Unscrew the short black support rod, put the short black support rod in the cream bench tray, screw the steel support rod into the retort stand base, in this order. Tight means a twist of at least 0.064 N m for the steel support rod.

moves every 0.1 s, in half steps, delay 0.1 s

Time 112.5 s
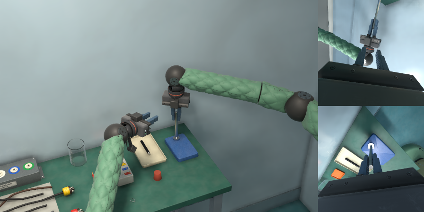C535 R512807661500600500594500467011e633766623 L488778630560519577421500561029e448804466

R501496498500610500500
R501496498500610500500e478508487
R501496498502612501500
R503496500500612503500e477502491
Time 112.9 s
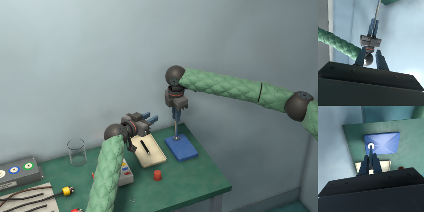C535 R512807661500600500542500409011e633766623 L488778630560519577421500561029e448804466

R503496500500610503500
R501496498502610501500
R501496498502612501500e481508489
R501496498500612503500
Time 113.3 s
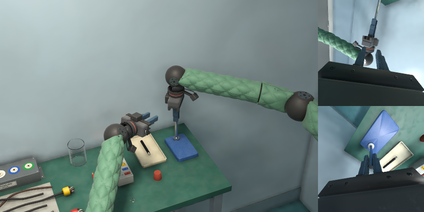C535 R512807661500600500465500406011e633765623 L488778630560519577421500561029e448804466

R503496500500610503500e477504491
R503496500502610501500
R503496500502610501500
R503496500502612501500e478506489
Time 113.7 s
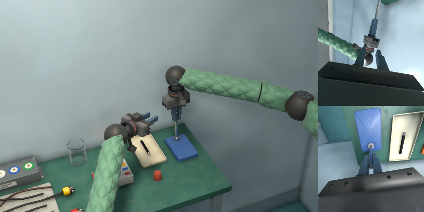C535 R512807661500600500408500460011e633765623 L488778630560519577421500561029e448804466

R503496500502612501500
R503496500502612501500
R503496500502612501500e481506489
R503496500502612501500
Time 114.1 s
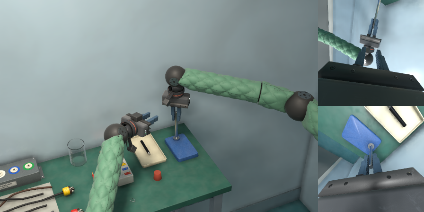C535 R512807661500600500407500538011e633765623 L488778630560519577421500561029e448804466

R503496500502612501500e477502488
R503496500502614501500
R503496500502610501500
R503496500502592501500e478506489
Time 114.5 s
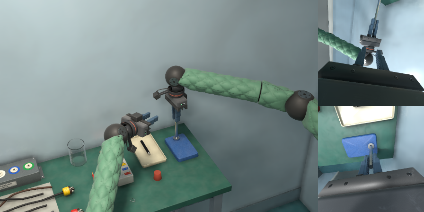C535 R512807661500600500462500593011e633764623 L488778630560519577421500561029e448804466

R503496500502552501500
hold
hold
hold
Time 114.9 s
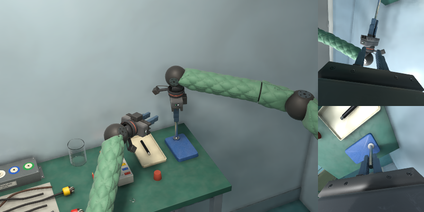C535 R512807661500600500494500600011e633764623 L488778630560519577421500561029e448804466

hold
R504496498502500501510
R504496498502500501507
hold
L504496498
R503496500500480500500
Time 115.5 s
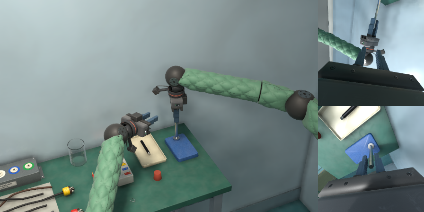C535 R512807661500600500494500600018e633764623 L488778630560519577421500561029e448804466

R503496500500438500500
R504498498500404500500e475508490
R504498498500390500500
R504496498500390500500
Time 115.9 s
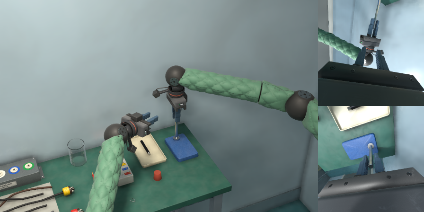C535 R512807661500600500457500590018e633764623 L488778630560519577421500561029e448804466

R502496497500388500500e474510489
R502496497500388500500
R503496500500388500500
R503498500500390500500e474508489
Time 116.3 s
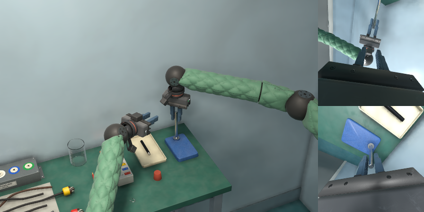C535 R512807661500600500405500532018e634764623 L488778630560519577421500561029e448804466

R504498498500390500500
R504496498500390500500
R504496498500390500500
R504496498501388498500e472508487
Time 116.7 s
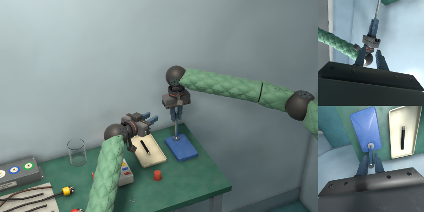C535 R512807661500600500411500455018e634765623 L488778630560519577421500561029e448804466

R504498498501386498500
R503496500500388500500e479506488
R503496500500390500500
R503496500500390500500
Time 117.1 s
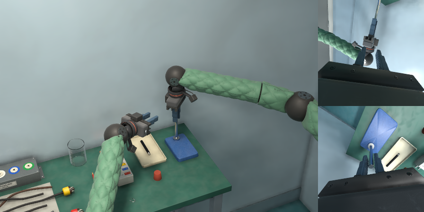C535 R512807661500600500471500404018e633766623 L488778630560519577421500561029e448804466

R502498497500388500500e479510488
R502498497500388500500
R504494498502388501500
R504498498500390500500e477508488
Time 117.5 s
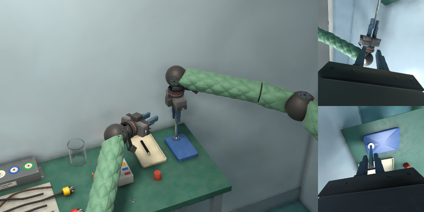C535 R512807661500600500548500412018e633765623 L488778630560519577421500561029e448804466

R503496500500388500500
R503494500502390501500
R504498498502388501500e477508491
R504498498500388500500
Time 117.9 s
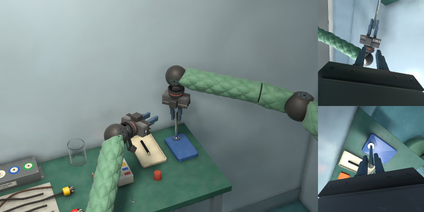C535 R512807661500600500596500473018e633766623 L488778630560519577421500561029e448804466

R504496498501388498500
R504496498500388500500e478508489
R504496498500390500500
R503496500500410500500
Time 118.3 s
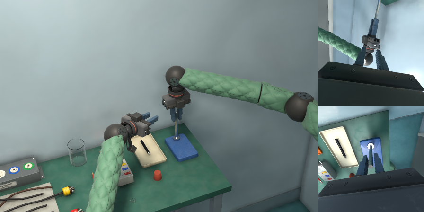C535 R512807661500600500586500550018e633766623 L488778630560519577421500561029e448804466

R502498497500452500500
hold
hold
R503496500502500501481
